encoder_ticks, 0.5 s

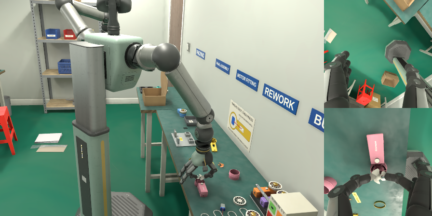R joints 65 126 -122 108 -32 3 -72, 63 -619 37, 9 3 -100, -76 65 -5, 28, tips 0 -25 129, 23 89 139, 0 21 131, -23 89 139. L joints 19 135 -16 129 -66 36 -147, 313 463 376, 0 0 -100, 0 -100 0, 126, tips 0 76 145, 23 -74 147, 0 -74 147, -23 -74 147. Torso joints 796. Base. Camera -759 -1164 727, 67 65 -35, 71 -71 4
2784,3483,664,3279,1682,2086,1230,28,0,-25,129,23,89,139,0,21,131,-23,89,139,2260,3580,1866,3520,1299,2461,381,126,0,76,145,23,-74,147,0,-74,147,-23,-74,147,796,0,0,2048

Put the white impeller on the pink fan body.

2785,3480,661,3274,1684,2089,1228,14,0,-23,128,23,90,138,0,19,130,-23,90,139,2260,3580,1866,3520,1299,2461,381,126,0,76,145,23,-74,147,0,-74,147,-23,-74,147,796,0,0,2048
